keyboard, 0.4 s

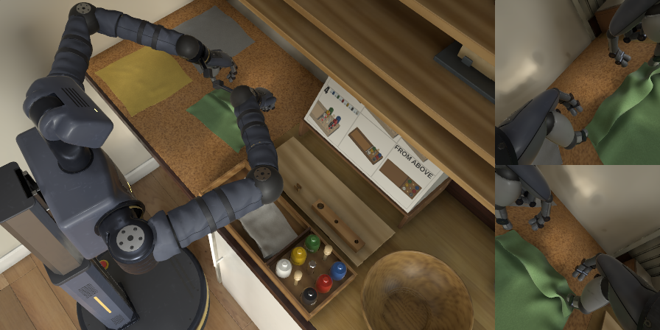R 32 1282 944, 0 100 0, 55 0 84, 33, tips 15 23 124, 24 71 125, 7 71 125, -10 40 66, -21 39 59. L -83 1281 1077, 0 100 0, -88 0 -47, 34, tips 15 -23 124, 24 -71 125, 6 -71 125, -10 -40 66, -21 -39 59. Base. Camera 1332, 0 87 50, 100 0 0

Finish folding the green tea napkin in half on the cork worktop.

R> s1 L> a1 s1
